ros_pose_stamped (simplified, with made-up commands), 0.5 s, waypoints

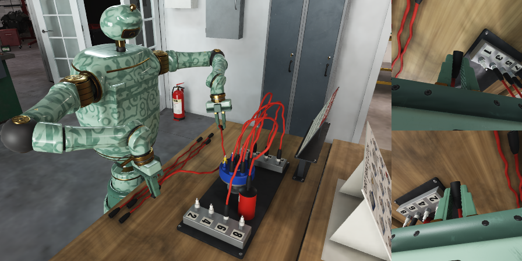R 415 -289 123, 17 7 -98, -94 33 -14, 16. L 424 210 146, 19 -8 -98, 94 29 15, 16. Base. Camera 897 -833 709, -45 77 -46, 87 50 -2
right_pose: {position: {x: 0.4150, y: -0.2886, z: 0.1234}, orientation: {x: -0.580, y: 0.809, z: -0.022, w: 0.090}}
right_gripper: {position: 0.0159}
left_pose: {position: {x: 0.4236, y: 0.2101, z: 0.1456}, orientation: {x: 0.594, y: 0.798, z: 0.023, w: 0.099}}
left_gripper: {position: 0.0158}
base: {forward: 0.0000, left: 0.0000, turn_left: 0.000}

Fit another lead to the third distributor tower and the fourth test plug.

right_pose: {position: {x: 0.4851, y: -0.2923, z: 0.1545}, orientation: {x: -0.464, y: 0.828, z: 0.113, w: 0.293}}
right_gripper: {position: 0.0000}
left_pose: {position: {x: 0.4926, y: 0.1252, z: 0.1958}, orientation: {x: 0.475, y: 0.820, z: -0.113, w: 0.299}}
left_gripper: {position: 0.0000}
base: {forward: 0.0001, left: 0.0000, turn_left: -0.001}
